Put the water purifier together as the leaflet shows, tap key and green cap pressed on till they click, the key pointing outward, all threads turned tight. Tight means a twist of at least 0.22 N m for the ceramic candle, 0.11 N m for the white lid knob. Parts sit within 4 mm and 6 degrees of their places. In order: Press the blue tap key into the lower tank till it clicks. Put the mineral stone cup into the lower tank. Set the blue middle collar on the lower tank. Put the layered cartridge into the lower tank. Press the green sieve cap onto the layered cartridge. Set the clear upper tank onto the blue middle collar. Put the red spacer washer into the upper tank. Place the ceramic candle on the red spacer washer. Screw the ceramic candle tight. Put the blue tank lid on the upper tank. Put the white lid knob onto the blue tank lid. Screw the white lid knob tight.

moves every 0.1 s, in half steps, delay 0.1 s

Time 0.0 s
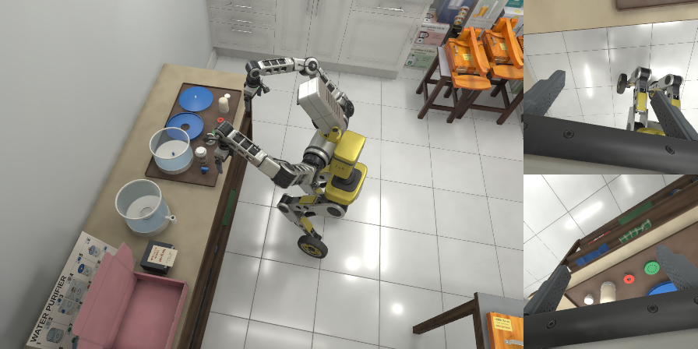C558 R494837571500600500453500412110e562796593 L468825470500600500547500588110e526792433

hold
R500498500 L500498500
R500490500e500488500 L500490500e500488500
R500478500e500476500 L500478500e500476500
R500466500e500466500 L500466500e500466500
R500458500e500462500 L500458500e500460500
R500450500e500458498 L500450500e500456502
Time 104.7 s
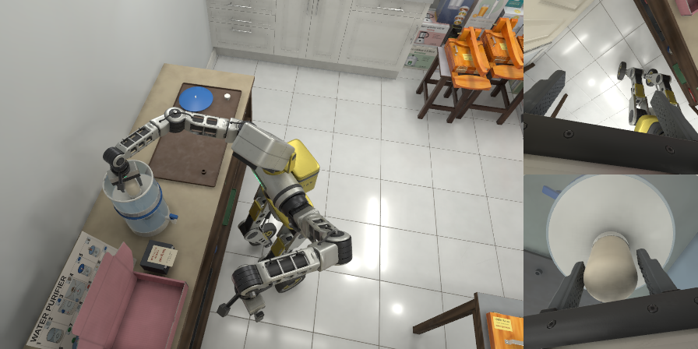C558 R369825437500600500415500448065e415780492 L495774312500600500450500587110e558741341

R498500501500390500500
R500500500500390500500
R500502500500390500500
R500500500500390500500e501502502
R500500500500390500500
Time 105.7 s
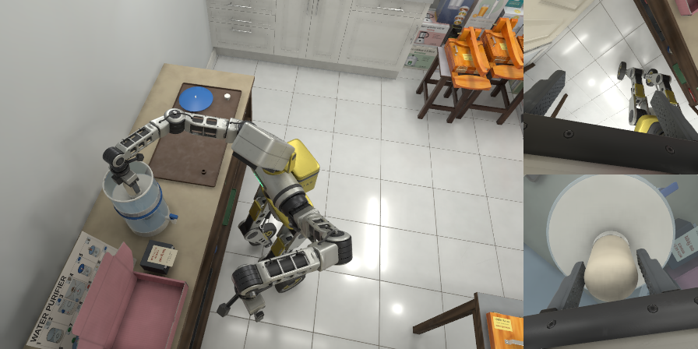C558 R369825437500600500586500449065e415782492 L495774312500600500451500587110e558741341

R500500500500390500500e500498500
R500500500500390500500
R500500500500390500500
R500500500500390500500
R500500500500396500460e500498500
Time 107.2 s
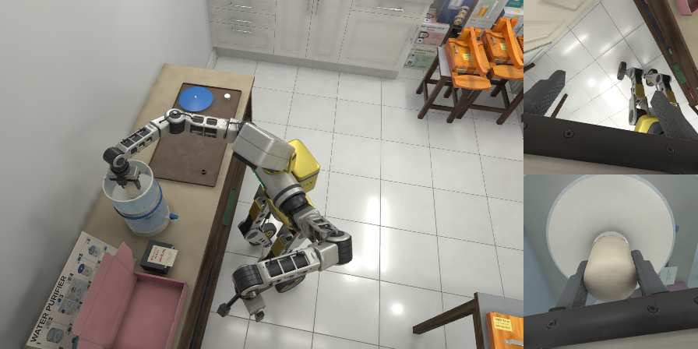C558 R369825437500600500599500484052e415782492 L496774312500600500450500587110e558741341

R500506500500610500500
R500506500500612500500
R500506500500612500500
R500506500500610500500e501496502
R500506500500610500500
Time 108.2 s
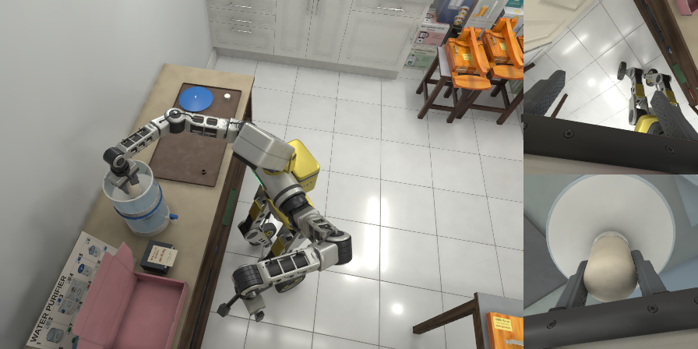C558 R369825437500600500431500427052e415780491 L496774312500600500451500587110e558741341

R500506500500610500500
R500506500500612500500
R500506500500612500500e501494502
R500506500500604500500
R500506500500566500500
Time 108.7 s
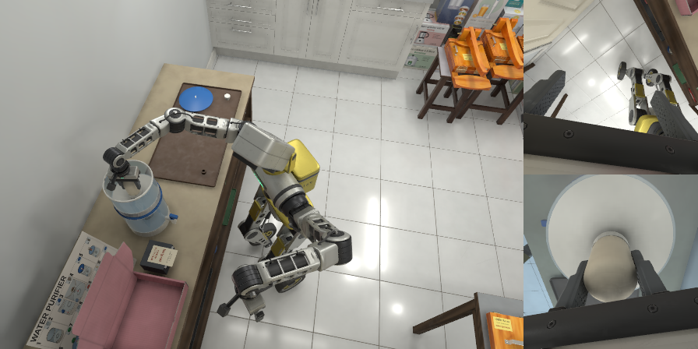C558 R369825437500600500401500511052e415780491 L496774312500600500450500587110e558741341

hold
hold
hold
R500502500500500500514
R500500500500492500500
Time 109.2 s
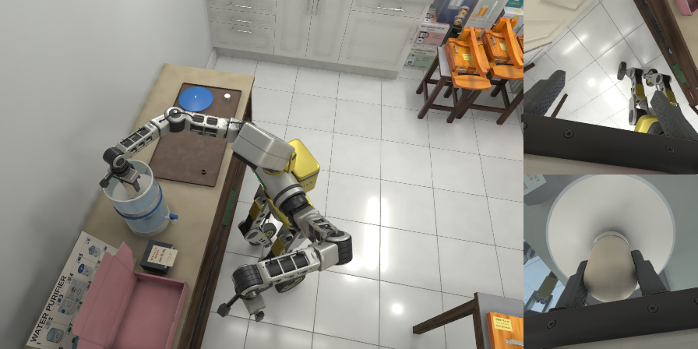C558 R369825437500600500408500539052e415780491 L496774312500600500450500587110e558741341

R500498500500452500500
R500498500500408500500
R500500500500388500500e501500502
R500500500500384500500
R500500500500384500500
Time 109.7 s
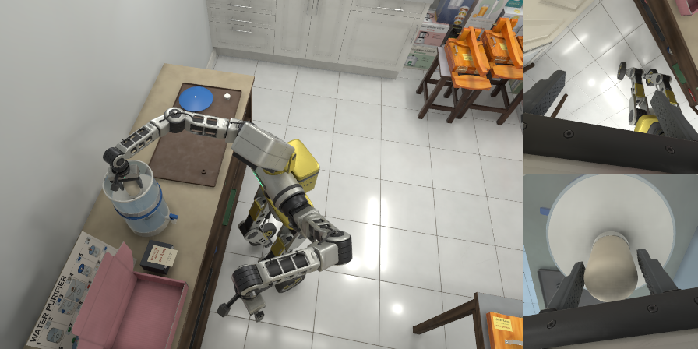C558 R369825437500600500407500463066e415780491 L495774312500600500450500587110e558741341

R500500500500384500500
R500500500500384500500e499498498
R500500500500384500500
R500500500500384500500
R498502501500384500500
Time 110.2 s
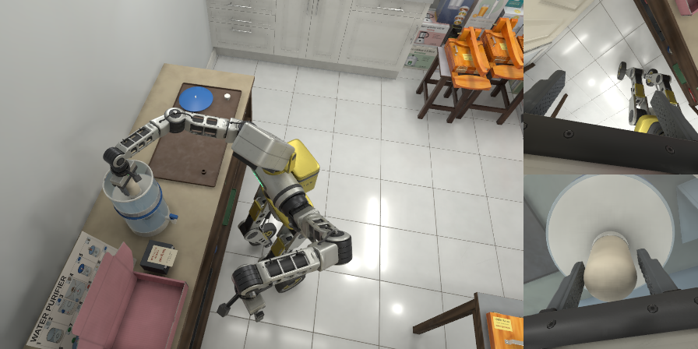C558 R369825437500600500478500402066e415781492 L496774312500600500450500587110e558741341

R500500500500386500500e500500500
R500500500500386500500
R500498500500384500500
R500500500500384500500
R500502500501384502500e499496498
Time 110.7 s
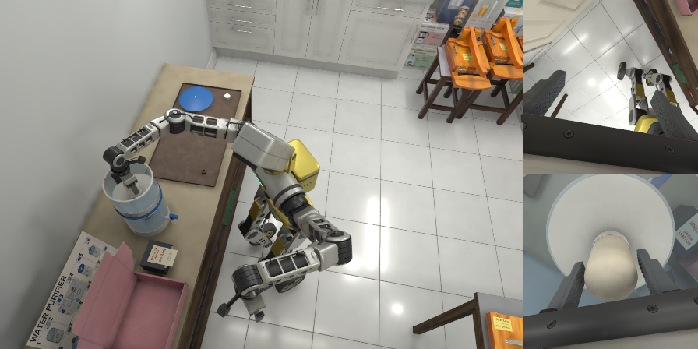C558 R369825437500600500576500435066e415782492 L496774312500600500450500587110e558741341

R500502500501384502500
R500498500500384500500
R500500500500384500500
R500500500500384500500
R500500500500384500500e501500502
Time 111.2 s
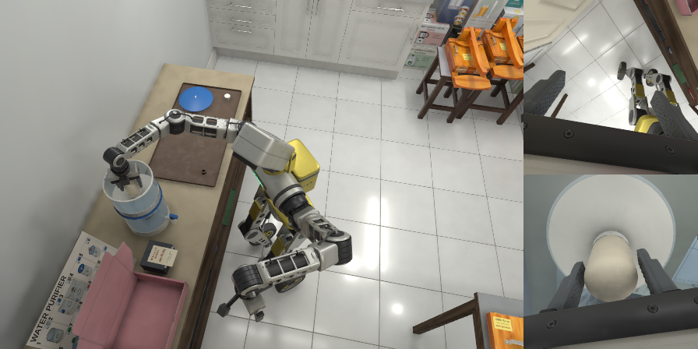C558 R369825437500600500593500536066e415783492 L495774312500600500450500587110e558741341

R500500500500384500500
R500500500501386502500
R500502500501386502500e500500500
R500500500500384500500
R500498500500384500500
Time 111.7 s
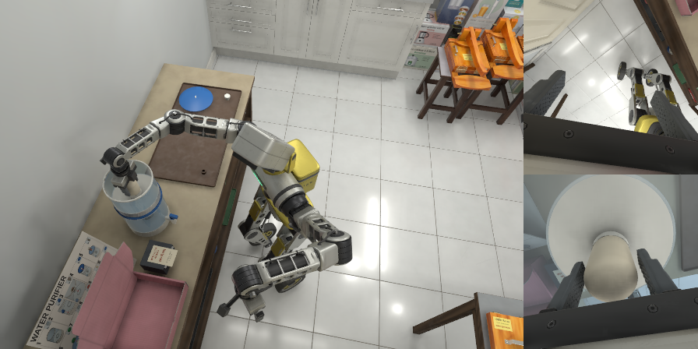C558 R369825437500600500512500599066e415783491 L495774312500600500450500587110e558741341

R500500500500392500460
R500502500500432500460e500496500
R500500500500474500460
R500500500500496500490
R500500500500500500490
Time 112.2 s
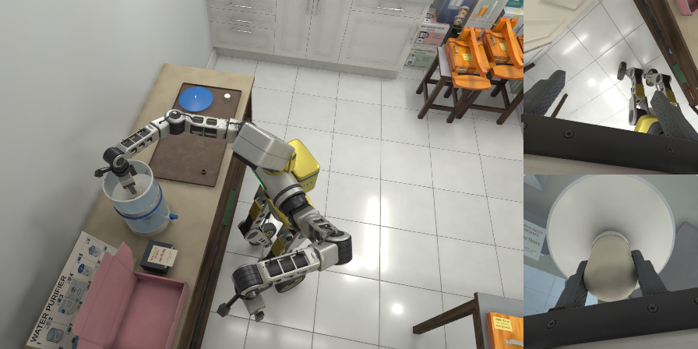C558 R369825437500600500451500587052e415783491 L495774312500600500450500587110e558741341

R500500500500500500490
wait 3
R500504500500522500500
R500510500500558500500
R500514500500584500500
R500518500500592500500
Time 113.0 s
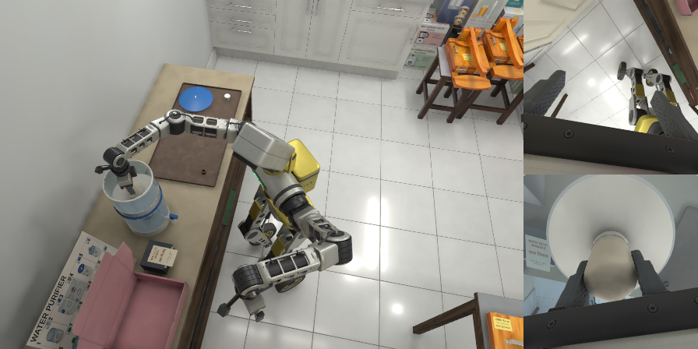C558 R369825437500600500477500597052e415783491 L496774312500600500450500587110e558741341

R500518500500594500500
R500518500499594498500
R500518500499594498500
R500520500499596498500
R500518500499596498500
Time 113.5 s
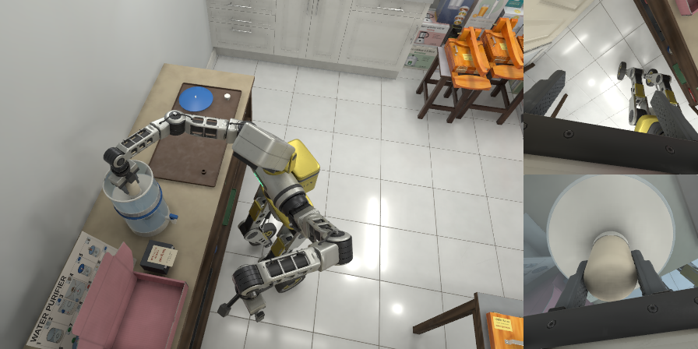C558 R369825437499600501559500581052e414784491 L496774312500600500450500587110e558741341

R500518500499594498500
R500518500497594500500
R500518500497594500500
R500518500500594500500
R500518500500594500500
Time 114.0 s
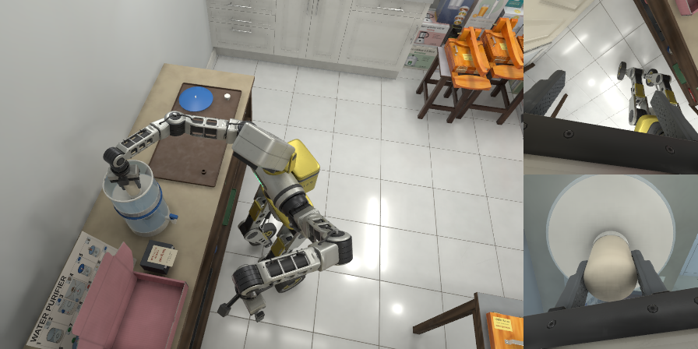C558 R369825437500600500600500506052e414785491 L496774312500600500450500587110e558741341

R500518500500594500500
R500518500500594500500
R500518500500596500500
R500518500502596499500
R500518500502594499500
